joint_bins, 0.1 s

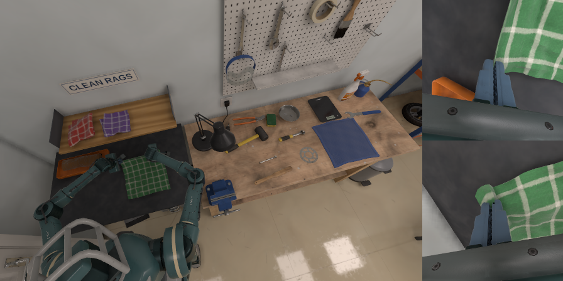R joints 77 22 -86 72 -120 64 -36, 637 -86 68, 46 10 -88, -89 0 -46, 2. L joints 79 30 -90 78 61 -63 -32, 628 146 67, 46 -5 -89, -89 -7 -45, 2. Torso joints 474. Base. Camera 30 -377 1218, 47 -6 -88, -20 -98 -4

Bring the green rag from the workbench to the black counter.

126 125 127 121 126 124 126 0 126 124 127 120 127 131 125 0 128 128 128 128
